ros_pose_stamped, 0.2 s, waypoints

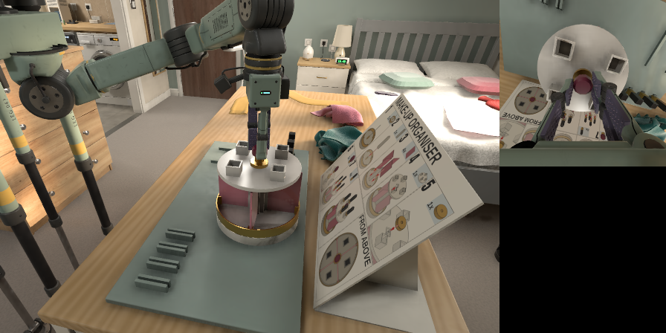R 780 -89 197, 0 0 -100, -30 95 0, 30. Base. Camera 860 -587 458, -17 84 -52, 98 21 1
pose: {position: {x: 0.7802, y: -0.0886, z: 0.1974}, orientation: {x: -0.151, y: 0.989, z: 0.000, w: 0.000}}
gripper: {position: 0.0300}
base: {forward: 0.0000, left: 0.0000, turn_left: 0.000}

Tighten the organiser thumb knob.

pose: {position: {x: 0.7794, y: -0.0892, z: 0.1974}, orientation: {x: 0.008, y: 1.000, z: 0.000, w: 0.000}}
gripper: {position: 0.0012}
base: {forward: -0.0003, left: -0.0002, turn_left: 0.000}
